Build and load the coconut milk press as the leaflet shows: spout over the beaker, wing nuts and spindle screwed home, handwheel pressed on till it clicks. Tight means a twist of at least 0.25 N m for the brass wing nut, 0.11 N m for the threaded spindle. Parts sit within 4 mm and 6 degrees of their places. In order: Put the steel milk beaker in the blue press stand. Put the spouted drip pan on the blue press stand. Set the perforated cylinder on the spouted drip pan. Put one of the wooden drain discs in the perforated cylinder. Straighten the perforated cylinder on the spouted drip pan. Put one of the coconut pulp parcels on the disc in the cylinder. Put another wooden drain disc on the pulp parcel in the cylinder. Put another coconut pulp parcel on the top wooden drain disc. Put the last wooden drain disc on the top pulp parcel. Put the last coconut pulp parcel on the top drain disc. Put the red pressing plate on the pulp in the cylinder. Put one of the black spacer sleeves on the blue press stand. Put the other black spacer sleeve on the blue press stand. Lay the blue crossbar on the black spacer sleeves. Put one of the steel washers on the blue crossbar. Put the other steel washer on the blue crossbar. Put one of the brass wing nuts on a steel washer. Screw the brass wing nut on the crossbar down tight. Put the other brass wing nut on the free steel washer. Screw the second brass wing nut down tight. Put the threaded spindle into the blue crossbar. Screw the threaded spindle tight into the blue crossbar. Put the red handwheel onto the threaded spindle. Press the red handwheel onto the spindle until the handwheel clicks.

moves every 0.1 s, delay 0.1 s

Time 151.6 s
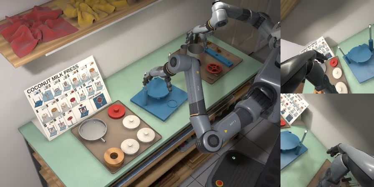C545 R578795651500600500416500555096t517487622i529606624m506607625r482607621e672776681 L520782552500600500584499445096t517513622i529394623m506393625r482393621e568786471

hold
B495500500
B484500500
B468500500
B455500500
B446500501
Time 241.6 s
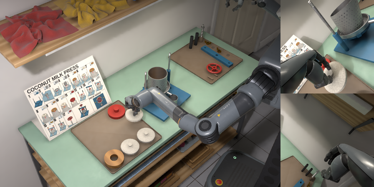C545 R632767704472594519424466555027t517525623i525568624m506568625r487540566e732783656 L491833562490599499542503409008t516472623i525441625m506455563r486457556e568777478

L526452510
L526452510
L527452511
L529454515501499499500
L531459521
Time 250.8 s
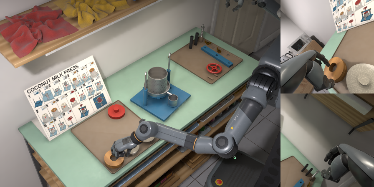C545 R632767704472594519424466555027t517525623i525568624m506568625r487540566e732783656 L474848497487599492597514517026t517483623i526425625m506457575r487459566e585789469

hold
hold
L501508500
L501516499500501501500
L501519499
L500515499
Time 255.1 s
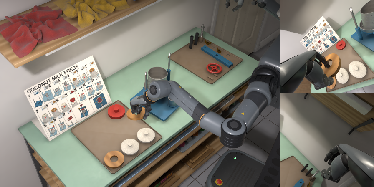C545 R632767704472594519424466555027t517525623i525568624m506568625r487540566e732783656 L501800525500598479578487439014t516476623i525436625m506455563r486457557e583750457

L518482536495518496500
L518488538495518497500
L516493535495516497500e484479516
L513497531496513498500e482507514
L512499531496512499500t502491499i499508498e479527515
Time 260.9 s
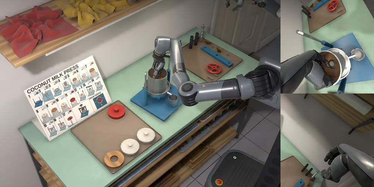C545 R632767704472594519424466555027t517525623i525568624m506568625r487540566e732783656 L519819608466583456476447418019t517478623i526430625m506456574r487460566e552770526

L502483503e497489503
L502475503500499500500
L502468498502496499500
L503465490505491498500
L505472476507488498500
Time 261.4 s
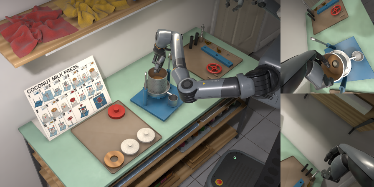C545 R632767704472594519424466555027t517525623i525568624m506568625r487540566e732783656 L520805608469585457481451415019t517478623i526430625m506456575r487460566e551765525

L509487460508486498500
L511497450508486498500
L511500447509485498500
L509503447509485498500
L506509448509485498500
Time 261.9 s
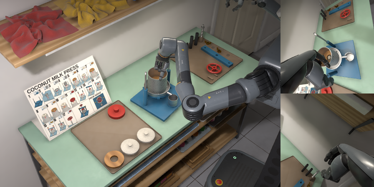C545 R632767704472594519424466555027t517525623i525568624m506568625r487540566e732783656 L525801586481592465501464407019t517478623i526430625m506456575r487460566e553765500

L500515451509484499500
L494521454509484500500
L487528459508485500500
L482533463508486500500
L479536466508486501500
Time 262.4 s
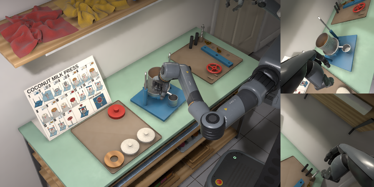C545 R632767704472594519424466555027t517525623i525568624m506568625r487540566e732783656 L523812562490597476528480406019t517478623i526430625m506456575r487460566e568760471

L478538467509486502500
L478537468509486502500
L478537468508486502500
L478537469508486502500
L479536470508486502500
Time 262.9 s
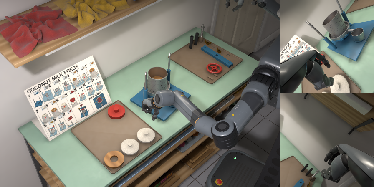C545 R632767704472594519424466555027t517525623i525568624m506568625r487540566e732783656 L509834543492599491554497416019t517478623i526430625m506456575r487460566e580763460

L483533475506489501500
L490528485504494501500
L496520494502497501500
hold
L500502500
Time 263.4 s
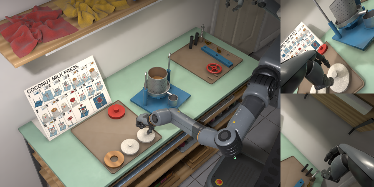C545 R632767704472594519424466555027t517525623i525568624m506568625r487540566e732783656 L504846536492600497564503423019t517478623i526430625m506456575r487460566e584772460

hold
hold
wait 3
L500507501
L500515501499500500500
L500518501
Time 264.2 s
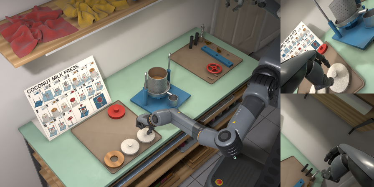C545 R632767704472594519424466555027t517525623i525568624m506568625r487540566e732783656 L505848536491600497564503423019t517478623i526430625m506456575r487460566e585774461

L500514500
L501509500
hold
Lt500496500i500506499
hold
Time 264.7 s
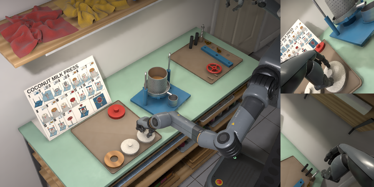C545 R632767704472594519424466555027t517525623i525568624m506568625r487540566e732783656 L505853536491600496564503423019t517478623i526430625m506456575r487460566e585777462

Lt500496500
Lt500495500i499504500
hold
Lt500495500i500499500
Lt501494500i500498500
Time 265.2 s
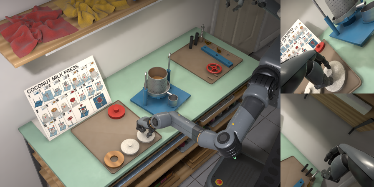C545 R632767704472594519424466555027t517525623i525568624m506568625r487540566e732783656 L505853536491600496564502423013t516475624i525436625m506456575r487460566e585777462

hold
Lt501494500
Lt501494500
Lt501493500
Lt501492499
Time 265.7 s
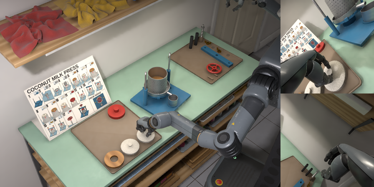C545 R632767704472594519424466555027t517525623i525568624m506568625r487540566e732783656 L505853536491600496564502423009t516471624i525434625m506456575r487460566e585777462

Lt501495498i500503499
Lt501489497i499509498m500500498r500500498
Lt502484494i499515495m500500497r500500497
Lt503482494i499516495
Lm500500497r500500497
Lm500500497r500500497
Lm500500497
Li499515495m500500497r500500497
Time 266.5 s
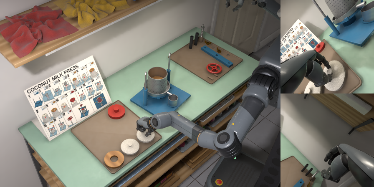C545 R632767704472594519424466555027t517525623i525568624m506568625r487540566e732783656 L505853536491600496564503423005t515468623i525436624m506456570r487460561e585777462

hold
L500500500m500500497r500499497
L500496500
L500491500m500500497r500499498
L500486500
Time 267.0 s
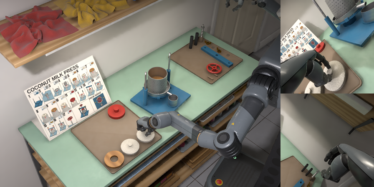C545 R632767704472594519424466555027t517525623i525568624m506568625r487540566e732783656 L505851536491600496564502423005t515467623i525436624m506456566r487459558e585776461

L503481503
L506474508t504484495m500499498r500499499
L511467516
L517462524500499500500
L521459529
